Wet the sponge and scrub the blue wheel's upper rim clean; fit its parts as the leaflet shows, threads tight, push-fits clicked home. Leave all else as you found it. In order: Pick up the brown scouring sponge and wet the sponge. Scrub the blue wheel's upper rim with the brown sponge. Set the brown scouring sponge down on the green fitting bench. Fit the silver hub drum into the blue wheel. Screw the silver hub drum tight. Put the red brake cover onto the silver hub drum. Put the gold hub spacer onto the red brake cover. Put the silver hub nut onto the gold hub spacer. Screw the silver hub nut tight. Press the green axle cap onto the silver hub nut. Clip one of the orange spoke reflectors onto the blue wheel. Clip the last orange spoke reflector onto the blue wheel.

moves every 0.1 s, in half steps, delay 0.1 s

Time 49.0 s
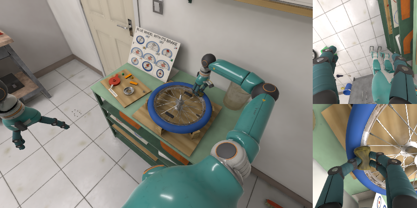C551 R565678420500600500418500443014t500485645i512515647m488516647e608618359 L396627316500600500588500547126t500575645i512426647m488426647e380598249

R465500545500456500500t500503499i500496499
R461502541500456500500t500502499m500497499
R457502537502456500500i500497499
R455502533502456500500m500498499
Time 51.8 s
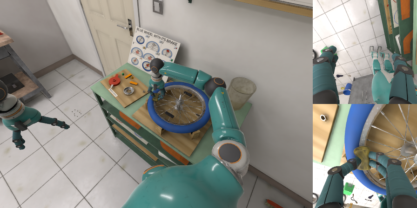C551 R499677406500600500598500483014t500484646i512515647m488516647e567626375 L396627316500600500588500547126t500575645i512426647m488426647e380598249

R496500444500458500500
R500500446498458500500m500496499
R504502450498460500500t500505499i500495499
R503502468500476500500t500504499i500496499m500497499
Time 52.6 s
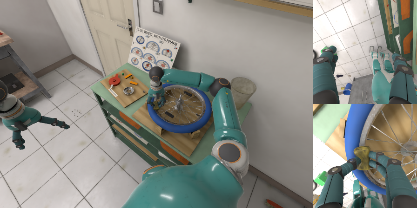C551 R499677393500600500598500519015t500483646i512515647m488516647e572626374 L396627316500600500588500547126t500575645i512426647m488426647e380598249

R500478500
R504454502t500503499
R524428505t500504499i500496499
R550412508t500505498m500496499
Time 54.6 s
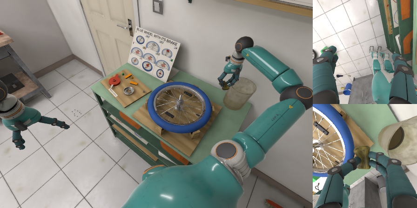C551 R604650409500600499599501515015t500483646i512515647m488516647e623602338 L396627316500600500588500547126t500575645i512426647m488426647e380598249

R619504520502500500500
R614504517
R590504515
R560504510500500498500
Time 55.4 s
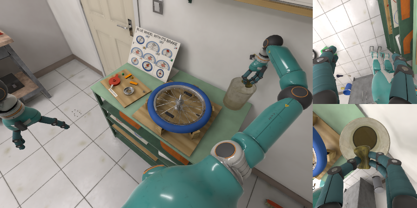C551 R632652413500600500599500515015t500483646i512515647m488516647e622605340 L396627316500600500588500547126t500575645i512426647m488426647e380598249

hold
hold
hold
R500518500
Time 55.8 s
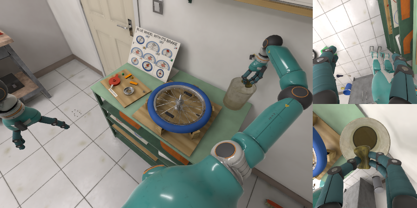C551 R632652413500600500599500515015t500483646i512515647m488516647e623604340 L396627316500600500588500547126t500575645i512426647m488426647e380598249

R500540500
R500554500
R500562500
R500566500
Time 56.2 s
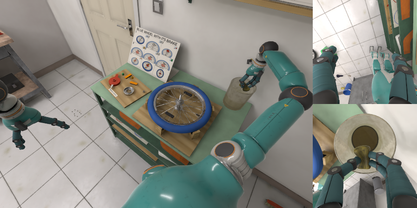C551 R632663413500600500599500515015t500483646i512515647m488516647e623605339 L396627316500600500588500547126t500575645i512426647m488426647e380598249

R500566500
R500564500
R500564500
R500566500
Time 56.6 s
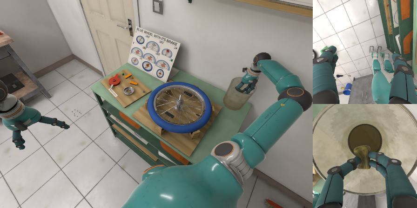C551 R632677414500600500599500515015t500483646i512515647m488516647e623607340 L396627316500600500588500547126t500575645i512426647m488426647e380598249

R498566500
R500566500
R500562500
R500554498
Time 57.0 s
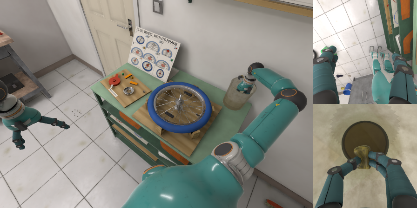C551 R632692414500600500599500515015t500483646i512515647m488516647e623612342 L396627316500600500588500547126t500575645i512426647m488426647e380598249

R500544500
R500526500
hold
hold
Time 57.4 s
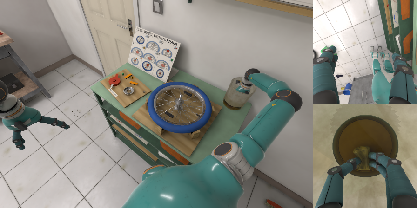C551 R632698413500600500599500516015t500483646i512515647m488516647e623614344 L396627316500600500588500547126t500575645i512426647m488426647e380598249

hold
hold
hold
hold
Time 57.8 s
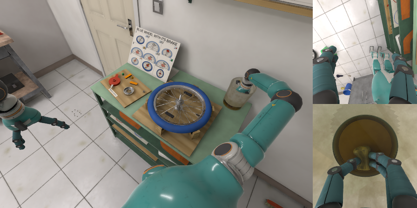C551 R632698413500600500599500516015t500483646i512515647m488516647e623614344 L396627316500600500588500547126t500575645i512426647m488426647e380598249

R500488500
R500474500
R500458500
R498444500
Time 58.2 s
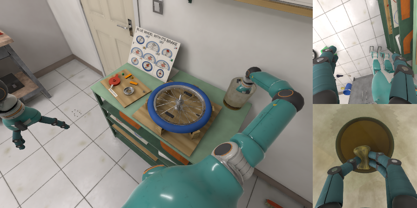C551 R632692413500600500599500515015t500483646i512515647m488516647e623612342 L396627316500600500588500547126t500575645i512426647m488426647e380598249

R500426502
R500412502
R500398500
R500390500
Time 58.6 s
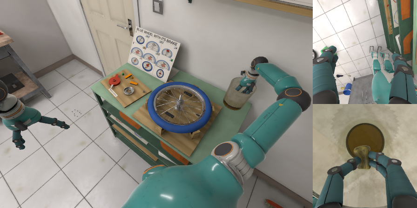C551 R632673414500600500599500515015t500483646i512515647m488516647e624606339 L396627316500600500588500547126t500575645i512426647m488426647e380598249

R500384500
R496386500
R470398499
R440422496
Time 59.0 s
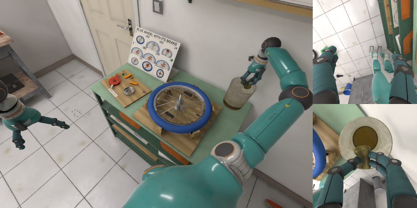C551 R629649413500600500599500515015t500483646i512515647m488516647e622604340 L396627316500600500588500547126t500575645i512426647m488426647e380598249

R412468491500498500500
R394512489500496500500
R388536489498496500500
R388544491498496500500
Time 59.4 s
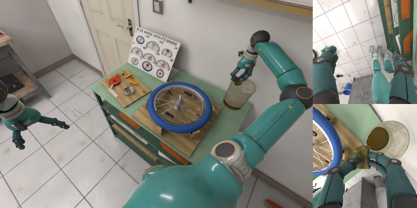C551 R607648411501600500598499517015t500483646i512515647m488516647e623603339 L396627316500600500588500547126t500575645i512426647m488426647e380598249

R392548491500496502500
R400552491500496502500
R408552491500496502500
R420548492500496502500e485516526
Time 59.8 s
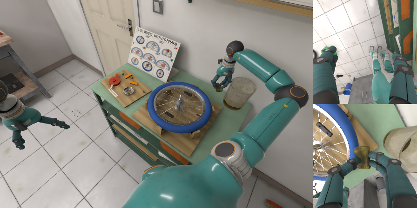C551 R585659409500600500598500520015t500483646i512515647m488516647e621607344 L396627316500600500588500547126t500575645i512426647m488426647e380598249

R434540494500496502500e485510522
R446530496500496500500e487514520
R462522497
R476516497
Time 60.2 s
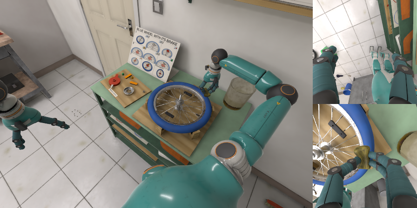C551 R573666408501600500597499523015t500483646i512515647m488516647e617610349 L396627316500600500588500547126t500575645i512426647m488426647e380598249

R486508498500498502500
hold
R500500500
hold
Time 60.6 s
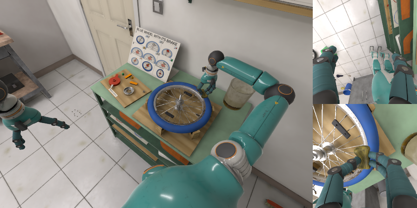C551 R571667408500600500597500524015t500483646i512515647m488516647e617611349 L396627316500600500588500547126t500575645i512426647m488426647e380598249

hold
hold
hold
R500512502
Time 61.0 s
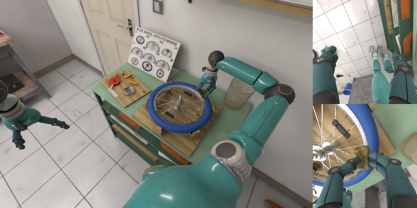C551 R571667408500600500597500524015t500483646i512515647m488516647e617611349 L396627316500600500588500547126t500575645i512426647m488426647e380598249

R500526504
R500534504
R500534504
R500532502
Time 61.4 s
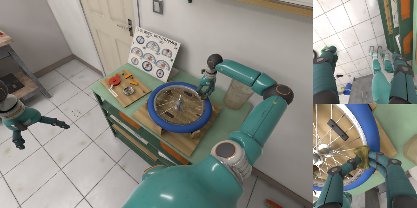C551 R571674409500600500597500524015t500483646i512515647m488516647e617612350 L396627316500600500588500547126t500575645i512426647m488426647e380598249

R500528502
R500516500
hold
R500502500
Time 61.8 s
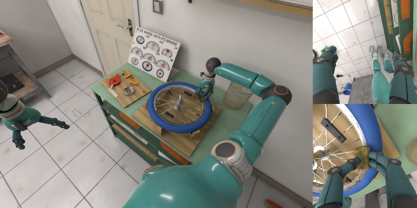C551 R571677409500600500597500524015t500483646i512515647m488516647e617613350 L396627316500600500588500547126t500575645i512426647m488426647e380598249

Rm500496499
hold
hold
R503502476500520500500
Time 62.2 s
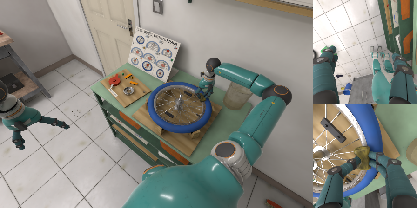C551 R571677409500600500597500524015t500483646i512515647m488516647e617613350 L396627316500600500588500547126t500575645i512426647m488426647e380598249

R505504452500538500500
R506504442500544500500
R502502442500544500500
R496502444498544500500
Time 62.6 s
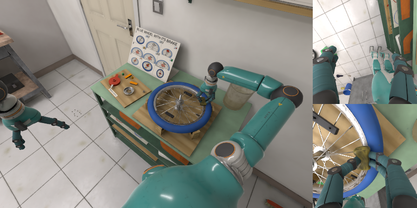C551 R572678399500600500600500497015t500483646i512515647m488515647e620609345 L396627316500600500588500547126t500575645i512426647m488426647e380598249

R490502446498544500500
R486502446500544500500i500496499
R482500445500544500500
R478500449498544500500
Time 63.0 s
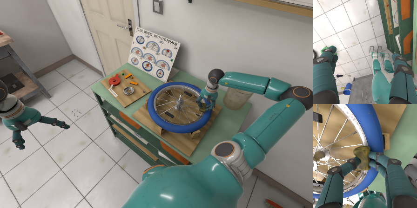C551 R568678385500600500592500460015t500483646i512515647m488515647e624603338 L396627316500600500588500547126t500575645i512426647m488426647e380598249

R473500453498544500500t500505499
R469502455500544500500
R465502457500544500500
R461500459500544500500t500504498i500497499m500498499
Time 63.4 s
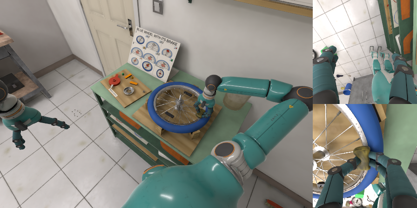C551 R562678375500600500573500432015t500483646i512515647m488515647e624602337 L396627316500600500588500547126t500575645i512426647m488426647e380598249

R459500463500544500500
R457502469500544500500t500504499
R453502473500544502500
R449500474500546502500t500508498i500495499m500496499
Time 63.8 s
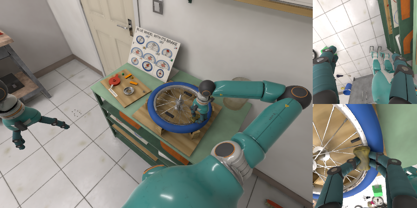C551 R552678368500600500547501412016t500482646i512515647m488515646e621606343 L396627316500600500588500547126t500575645i512426647m488426647e380598249

R449500478500546500500t500508497
R446500484498544500500t500507498e464534549
R446502490498544500500t500505498i500496499m500497499
R444502494500544500500t500504499i500497499
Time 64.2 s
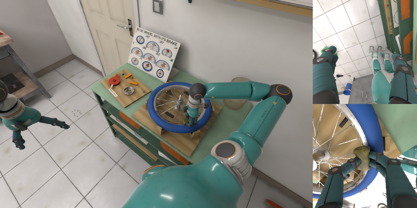C551 R540678364500600500514500401015t500483646i512514647m488515647e614614353 L396627316500600500588500547126t500575645i512426647m488426647e380598249

R444500498500544500500t500503499m500498500
R446500502500544500500i500497499
R446500508500544500500i500497499
R446502512500542500500
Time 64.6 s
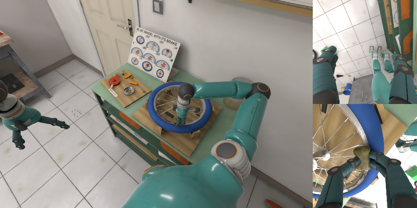C551 R528678364500600500481500402016t500482646i512515647m488516647e603621363 L396627316500600500588500547126t500575645i512426647m488426647e380598249

R445502516500538500500m500498499
R447500520502536500500t500503499i500497499
R451500525502534500500
R453500531500534500500
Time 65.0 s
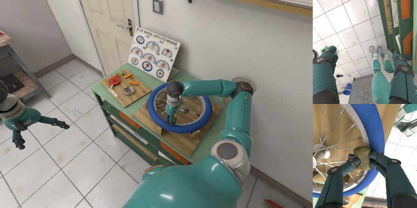C551 R516678369500600500454500411017t500481646i512515647m488517647e591626369 L396627316500600500588500547126t500575645i512426647m488426647e380598249

R455502535500534500500t500505498m500497499
R459502537500536500500i500496499
R461500539500536502500t500506498m500496499
R465500543502536502500t500507498i500495498e466498509
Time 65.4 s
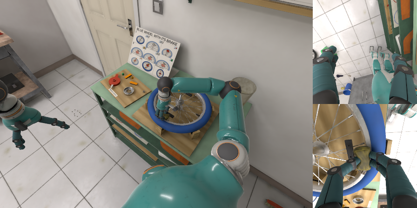C551 R507678377500600499432500427017t500482646i512515647m488516647e581628373 L396627316500600500588500547126t500575645i512426647m488426647e380598249

R469502547502536500500m500495499
R472500549500536500500
R476502549500536500500m500496499
R480500553502538500500t500505498i500496499
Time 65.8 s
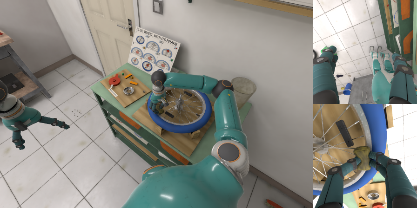C551 R501678386500600499416500446015t500483646i512515647m488515647e575628374 L396627316500600500588500547126t500575645i512426647m488426647e380598249

R486500554502538500500i500497499m500498499
R490500556500538500500t500504499
R494502552500536500500
R497502532502522500500
